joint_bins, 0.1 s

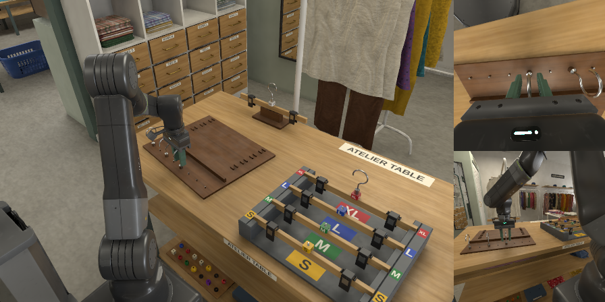R joints -40 33 89 0 57 50, 462 255 49, 0 0 -100, 17 99 0, 32. Torso joints 343. Base. Camera -177 -564 834, 59 54 -59, 65 -76 -5

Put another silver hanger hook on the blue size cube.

128 128 128 128 128 128 0 128 128 128 128
